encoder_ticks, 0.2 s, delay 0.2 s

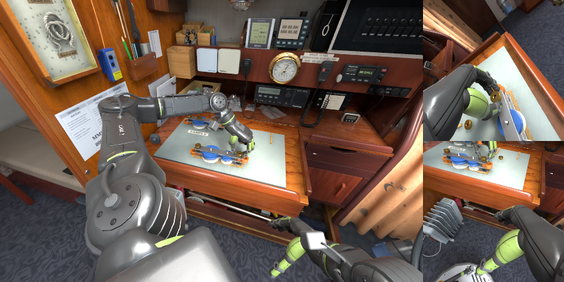R joints 24 -6 -44 120 -146 101 -144, 281 141 64, -42 30 -86, 73 67 -12, 96, tips 15 -12 123, 21 106 124, 4 106 125, -13 107 122, -28 104 102. L joints 107 91 -113 96 116 -57 -50, 411 446 72, 0 1 -100, -70 72 0, 18, tips 15 -31 124, 23 -64 125, 6 -63 125, -10 -42 56, -22 -42 51. Torso joints 346. Base. Head 59 38. Camera 64 78 526, 40 67 -62, 86 -51 0
2326,1975,1545,3410,389,3197,407,96,15,-12,123,21,106,124,4,106,125,-13,107,122,-28,104,102,3264,3079,763,3144,3367,1400,1485,18,15,-31,124,23,-64,125,6,-63,125,-10,-42,56,-22,-42,51,346,0,0,2048,2724,2486

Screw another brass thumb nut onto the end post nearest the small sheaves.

2324,1976,1545,3410,389,3195,406,96,15,-12,123,21,106,124,4,106,125,-13,107,122,-28,104,102,3249,2890,709,2900,3579,1102,904,2,16,-45,119,23,-60,123,6,-58,123,-10,-43,56,-21,-42,51,347,0,0,2048,2724,2486
